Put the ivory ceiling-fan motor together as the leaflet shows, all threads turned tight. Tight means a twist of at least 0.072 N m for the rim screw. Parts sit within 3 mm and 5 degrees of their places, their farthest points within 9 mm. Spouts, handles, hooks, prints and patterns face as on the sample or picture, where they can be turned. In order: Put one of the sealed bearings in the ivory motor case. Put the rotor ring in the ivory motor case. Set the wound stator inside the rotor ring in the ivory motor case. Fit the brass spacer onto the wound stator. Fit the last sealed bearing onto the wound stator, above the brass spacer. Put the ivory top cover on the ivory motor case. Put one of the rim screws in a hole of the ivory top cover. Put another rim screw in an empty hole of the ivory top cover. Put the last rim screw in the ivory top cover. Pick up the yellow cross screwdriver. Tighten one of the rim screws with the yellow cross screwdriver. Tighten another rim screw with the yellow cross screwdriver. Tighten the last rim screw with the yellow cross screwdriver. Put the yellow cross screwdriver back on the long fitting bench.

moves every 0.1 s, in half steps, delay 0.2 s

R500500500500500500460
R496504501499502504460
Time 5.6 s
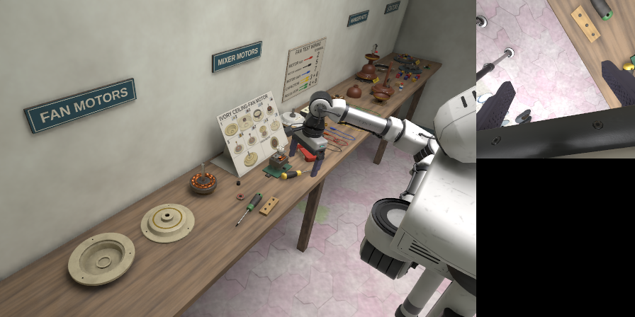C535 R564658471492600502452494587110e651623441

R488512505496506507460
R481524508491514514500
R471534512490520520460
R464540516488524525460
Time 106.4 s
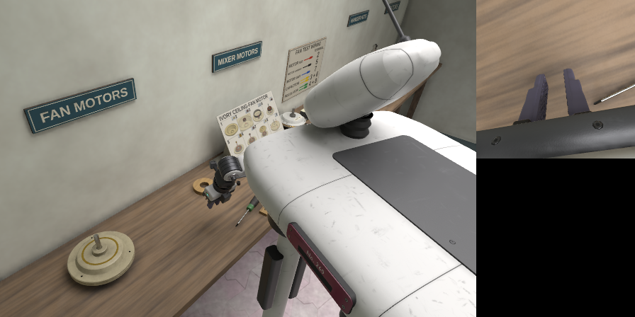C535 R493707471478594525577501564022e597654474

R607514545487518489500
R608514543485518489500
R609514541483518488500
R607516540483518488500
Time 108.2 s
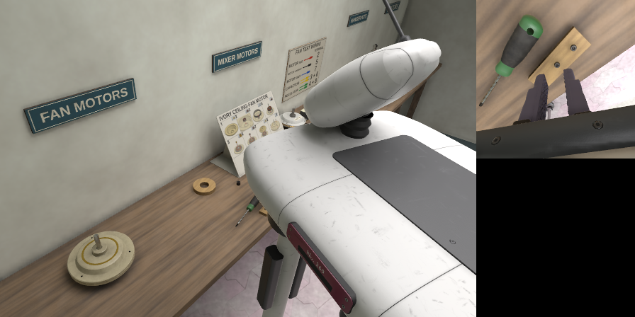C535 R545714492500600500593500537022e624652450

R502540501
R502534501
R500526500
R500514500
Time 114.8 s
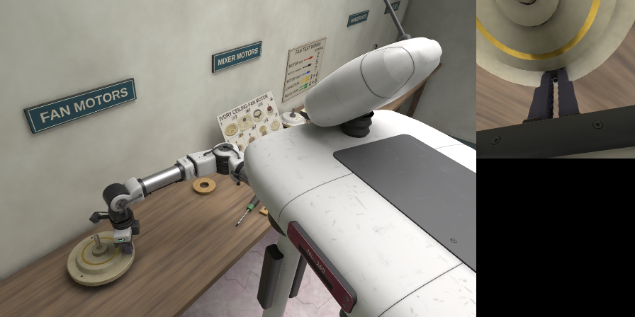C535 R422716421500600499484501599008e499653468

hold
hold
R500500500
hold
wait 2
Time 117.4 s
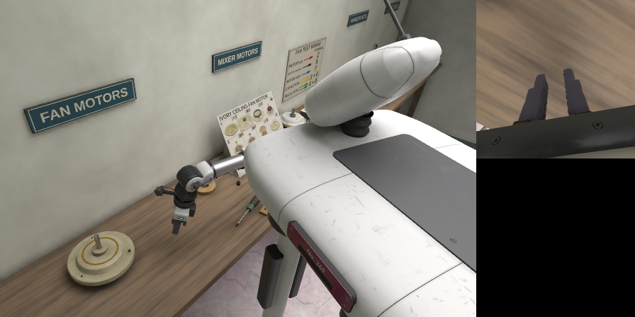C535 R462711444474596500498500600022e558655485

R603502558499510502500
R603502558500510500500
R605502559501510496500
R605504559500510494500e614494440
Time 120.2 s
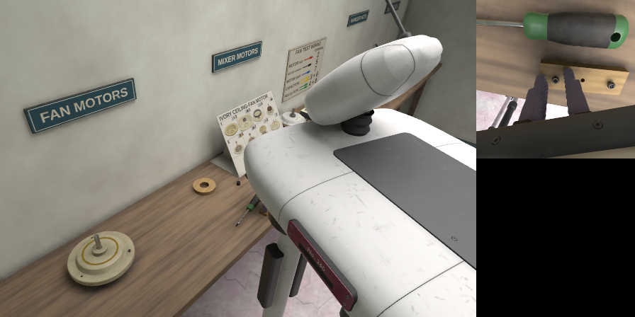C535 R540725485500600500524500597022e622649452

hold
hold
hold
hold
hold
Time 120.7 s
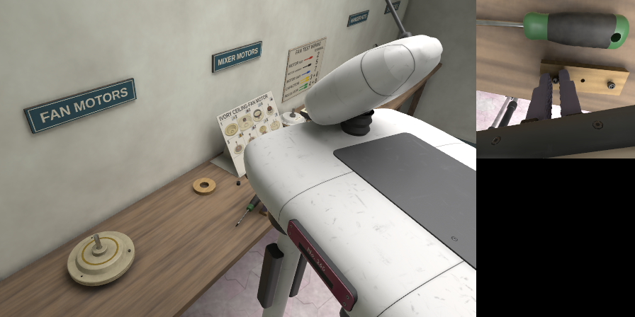C535 R540725485500600500524500597008e622649452

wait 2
R500486500
R498470499
R489456494501496503500
R473452485501492509500
R448446471503486518500
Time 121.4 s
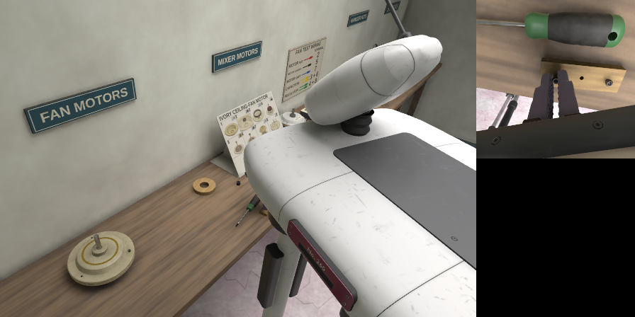C535 R540721485500600500524500597008e622646452

R424446457505480525500e499514504
R404454444504474528500
R395466439501472530500
R392474436499470529500
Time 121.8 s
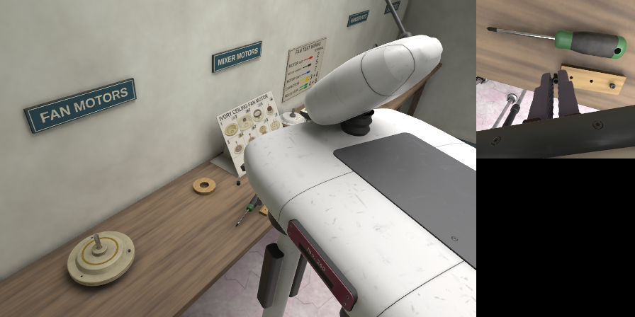C535 R528711479487599502513499599008e622647453

R390480436500470527500
R391486434498470525500
R393490434497470522500
R395492433496470518500
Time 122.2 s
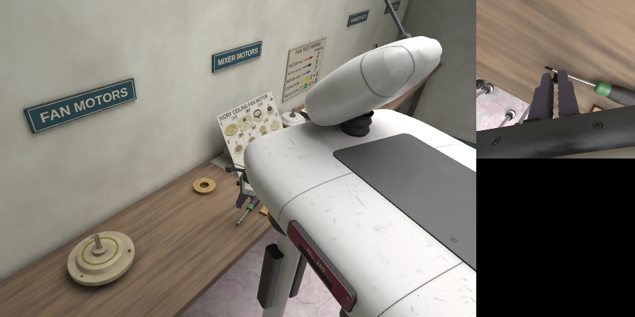C535 R506706466468595498492500600008e613653462

R395492433498472514500
R395492433497472510500e391518564
R397494434498470508500e385518558
R398494432498470506500
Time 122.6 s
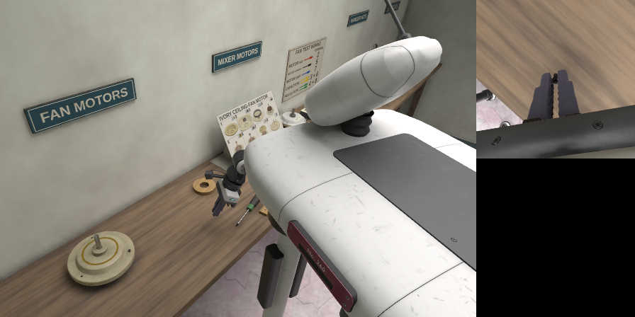C535 R485704453459591489472499596008e595657474

R400492432499470504500
R399492434499470502500
R399492434500470500500
R401492435501472498500
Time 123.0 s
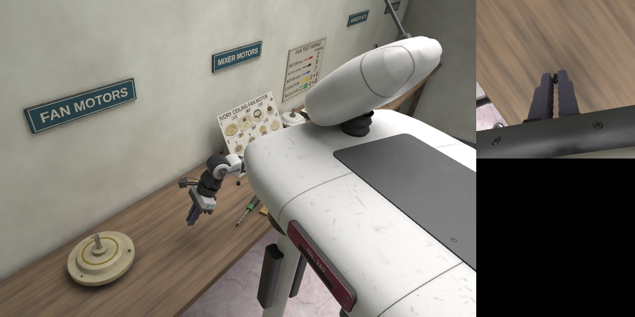C535 R464703439460589479452500588008e568658484

R401490435503472497500
R403490435506472494500
R403492435509470492500
R402494437511470491500
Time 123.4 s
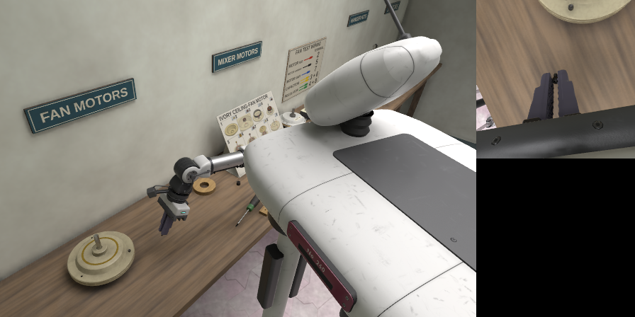C535 R444701426467590472435500576008e538654484

R402494439514472490500
R401496441516472488500
R401500443521472488500
R399504447523472486500
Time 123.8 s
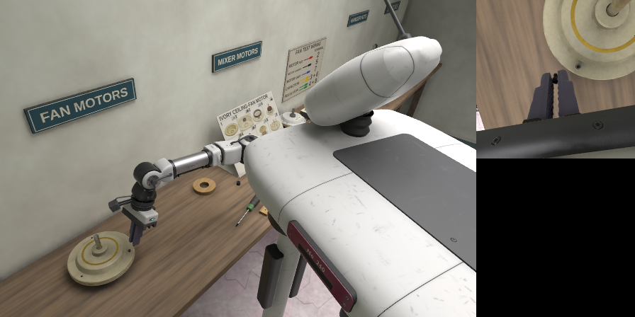C535 R424699413480595475421500562008e508648474

R401508449526472485500
R405520455527474488500
R413530462528478490500
R436536476523484495500
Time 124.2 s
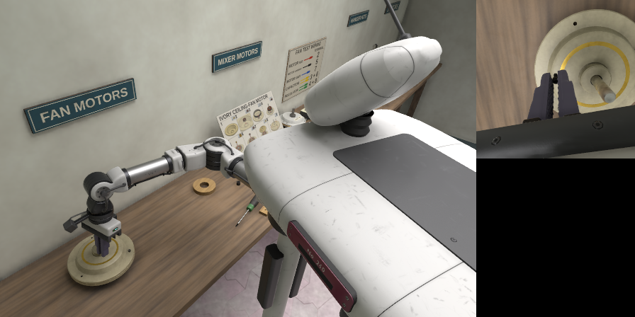C535 R404700403494599487411501545008e482643453

R460532487514490496500
R484522499
R495510503
R499502502502500501500
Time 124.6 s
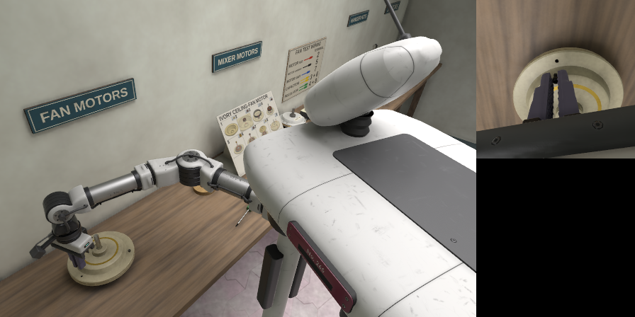C535 R392707398500600500406500535008e473644439

hold
hold
R499510497
R498522493
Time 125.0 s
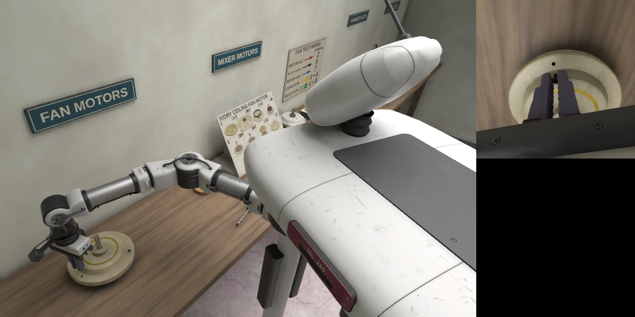C535 R392707398500600501406500535008e473644438

R499528491
R499526491
R501520498
R502516501
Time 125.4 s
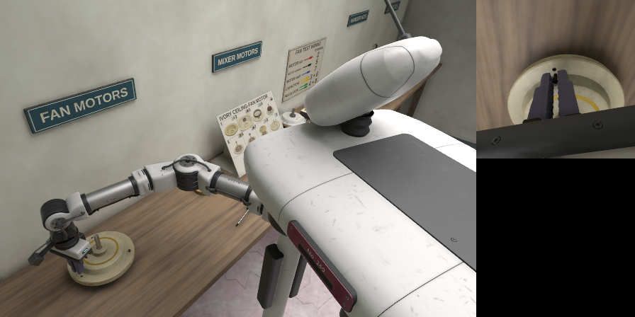C535 R392711397500600501406500535008e472646437

R501512503
R500512500
R500512500
R500514500
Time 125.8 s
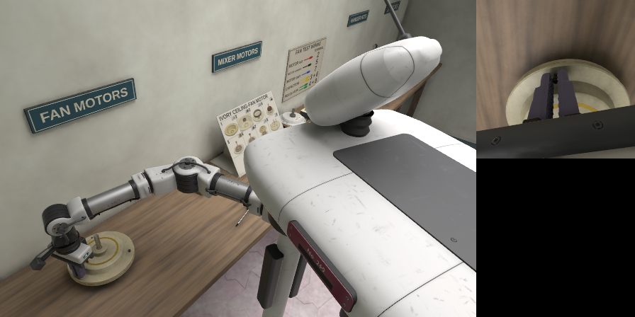C535 R392714397500600501406500535008e472648437

R500510500
hold
hold
R500500500
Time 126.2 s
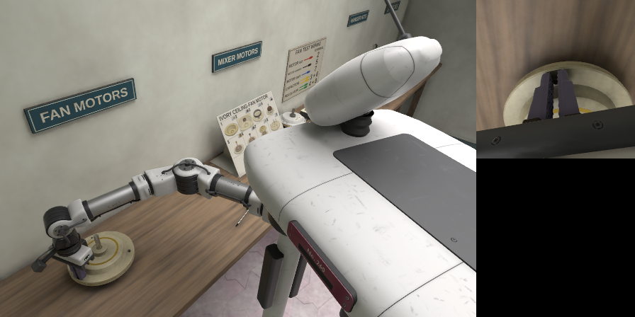C535 R392716397500600501406499535008e472649437

R500496500
hold
hold
R500496500500500500510
R500496500500500500507
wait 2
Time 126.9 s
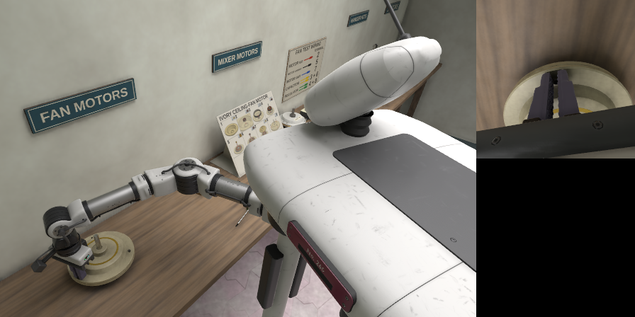C535 R392716397500600501406500535008e472648437

hold
hold
R502490501
R502470501
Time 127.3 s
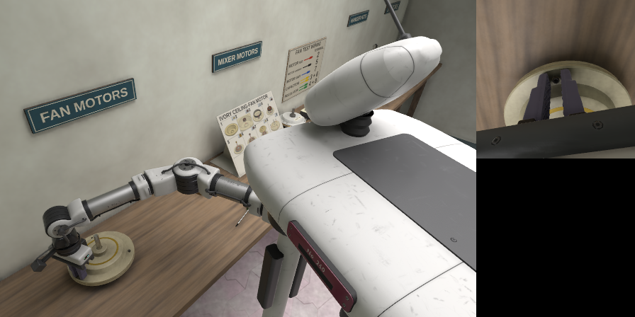C535 R392716397500600501406500535015e472648437

R520454504495502503507
R547448511488502505500e539486567
R577452522483504507500
R593460532479504508500
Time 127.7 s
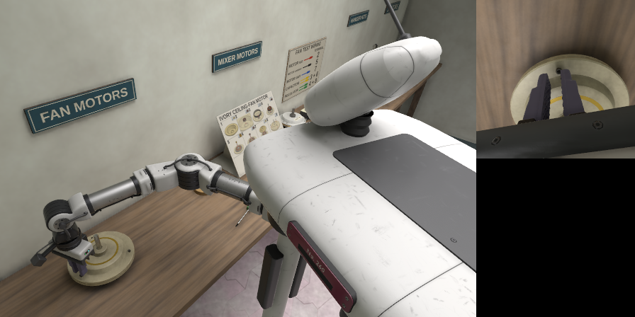C535 R396708397498600497407499536015e476645444

R600470540479504506500
R602480547481504507500
R603488554484506505500
R601494559484506505500
